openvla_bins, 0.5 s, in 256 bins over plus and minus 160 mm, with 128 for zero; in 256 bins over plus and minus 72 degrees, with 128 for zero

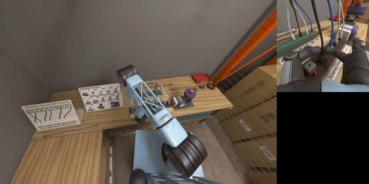R 202 131 1043, 66 -44 61, 74 54 -40, 8, tips 0 -18 158, 30 101 174, 0 13 160, -30 102 174. Base. Head 3 53. Camera 1004, 0 -60 -80

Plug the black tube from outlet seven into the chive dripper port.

94 138 114 128 128 128 29 128 125 128 128 137 121 128 133 128 128 137 122 128 128 128 128 128
